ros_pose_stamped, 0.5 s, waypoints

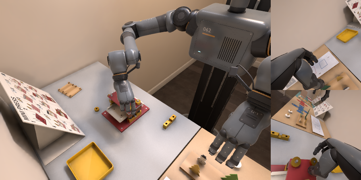R 547 -154 117, 1 -1 -100, 50 87 0, 24, tips 19 18 124, 26 73 124, 6 44 74, -13 40 67. L 536 216 256, 0 -1 -100, -100 0 0, 58, tips 17 -10 124, 27 -84 125, 6 -84 124, -16 -85 121. Base. Camera 848 213 666, -50 -53 -68, -71 71 -3
right_pose: {position: {x: 0.5468, y: -0.1543, z: 0.1167}, orientation: {x: 0.258, y: 0.966, z: -0.002, w: 0.005}}
right_gripper: {position: 0.0242}
right_thumb: {thumb_x: 0.0193, thumb_y: 0.0176, thumb_z: 0.1240}
right_index: {index_x: 0.0259, index_y: 0.0727, index_z: 0.1244}
right_middle: {middle_x: 0.0056, middle_y: 0.0438, middle_z: 0.0745}
right_ring: {ring_x: -0.0131, ring_y: 0.0404, ring_z: 0.0667}
left_pose: {position: {x: 0.5355, y: 0.2160, z: 0.2559}, orientation: {x: 0.707, y: -0.707, z: 0.003, w: 0.002}}
left_gripper: {position: 0.0577}
left_thumb: {thumb_x: 0.0170, thumb_y: -0.0096, thumb_z: 0.1238}
left_index: {index_x: 0.0269, index_y: -0.0836, index_z: 0.1249}
left_middle: {middle_x: 0.0056, middle_y: -0.0840, middle_z: 0.1243}
left_ring: {ring_x: -0.0160, ring_y: -0.0845, ring_z: 0.1211}
base: {forward: 0.0000, left: 0.0000, turn_left: 0.000}

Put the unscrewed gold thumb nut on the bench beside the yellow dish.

right_pose: {position: {x: 0.5467, y: -0.1607, z: 0.1185}, orientation: {x: 0.258, y: 0.966, z: -0.003, w: 0.004}}
right_gripper: {position: 0.0223}
right_thumb: {thumb_x: 0.0167, thumb_y: 0.0199, thumb_z: 0.1240}
right_index: {index_x: 0.0261, index_y: 0.0727, index_z: 0.1244}
right_middle: {middle_x: 0.0056, middle_y: 0.0439, middle_z: 0.0746}
left_pose: {position: {x: 0.5356, y: 0.2173, z: 0.2555}, orientation: {x: 0.707, y: -0.707, z: 0.003, w: 0.002}}
left_gripper: {position: 0.0578}
left_thumb: {thumb_x: 0.0171, thumb_y: -0.0092, thumb_z: 0.1238}
left_index: {index_x: 0.0267, index_y: -0.0838, index_z: 0.1249}
left_middle: {middle_x: 0.0056, middle_y: -0.0835, middle_z: 0.1246}
left_ring: {ring_x: -0.0163, ring_y: -0.0843, ring_z: 0.1211}
base: {forward: 0.0001, left: 0.0000, turn_left: 0.000}
